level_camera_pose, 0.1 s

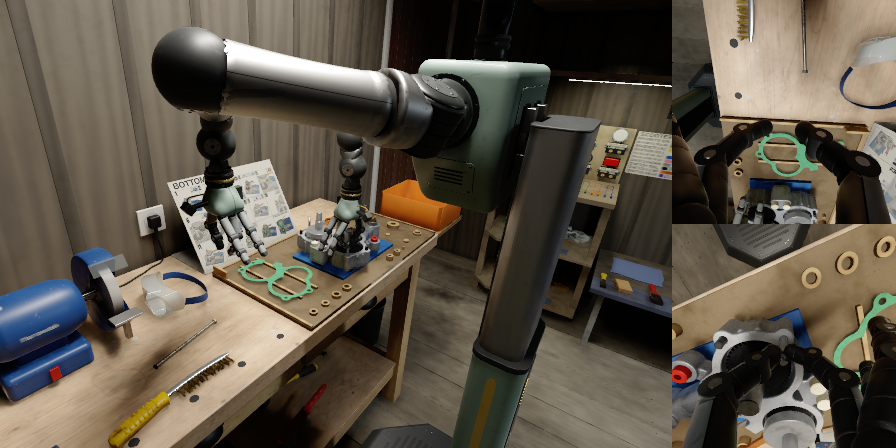R 59 504 1008, 1 100 0, -81 1 -58, 1, tips 0 -11 144, 23 81 144, 0 8 146, -23 81 144. L -234 401 764, 0 100 0, -79 0 61, 21, tips 0 20 145, 23 -101 131, 0 -18 146, -23 -102 129. Base. Camera 632, 2 40 92, 100 -4 0
R515626502501600500419501442001t500500500i500500500m500500500r500500500 L441600441500600500421500561021t500500500i500500500m500500500r500500500 B500500500

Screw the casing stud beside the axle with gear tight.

R514626502500600501402500482000t500515492i500498501m500477487r500498501 Li500498498
